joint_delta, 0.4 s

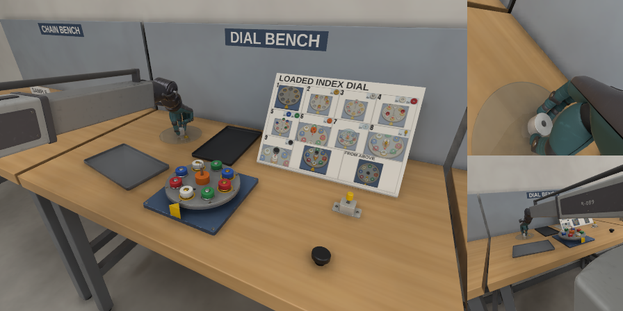R joints -6 82 308 9 -46 -15, 926 137 23, 0 0 -100, 95 30 0, 28, tips 15 26 122, 24 68 123, 6 68 123, -9 31 78, -18 32 70. Torso joints 618. Base. Camera 138 -590 494, 74 45 -50, 50 -86 -3

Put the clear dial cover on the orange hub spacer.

R500514498498486503483t501514496i499492499m500492498r500498493l503499493 B500500500
